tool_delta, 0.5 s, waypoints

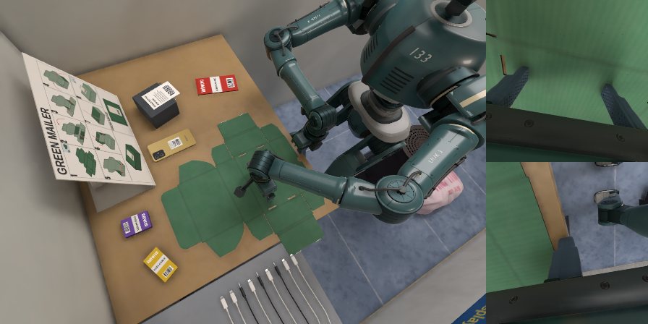R 273 754 393, 0 100 0, 89 0 46, 0. L 117 750 252, 14 99 7, -46 0 89, 104. Base. Camera 766, 7 91 41, 100 -7 0

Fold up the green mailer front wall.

R500483498499500500501 L501500515500499500501 B500500500
